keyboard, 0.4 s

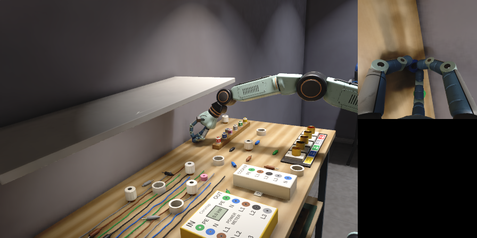R 32 486 1227, -63 76 14, -19 -33 93, 15, tips 0 -20 146, 6 4 140, -14 14 145. Base. Camera 514, -3 30 95, 100 9 0

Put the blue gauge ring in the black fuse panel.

> d37 r38 s17 q7 l5 x15 thumb 0 1 0 middle -2 -4 0
